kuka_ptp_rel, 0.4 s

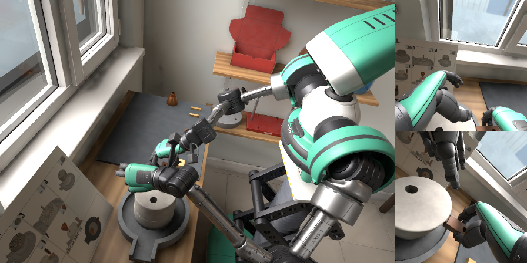R joints 58 12 -67 98 17 -96 71, 498 54 129, 3 0 -100, 100 -8 3, 20, tips 15 28 124, 23 64 125, 5 63 125, -10 43 56, -22 42 51. L joints 30 36 -17 109 51 -63 53, 565 140 216, 13 -70 -71, -98 -17 0, 65, tips 15 -6 124, 23 -87 126, 6 -87 125, -10 -40 66, -21 -39 59. Torso joints 289. Base. Camera 454 682 849, -6 -76 -64, -99 -5 14

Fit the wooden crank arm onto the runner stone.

R: PTP_REL {A1 0.22, A2 -1.00, A3 -0.11, A4 -0.98, A5 -0.19, A6 -0.01, A7 0.05}
R: GRIP(5.6)
L: GRIP(65.3)
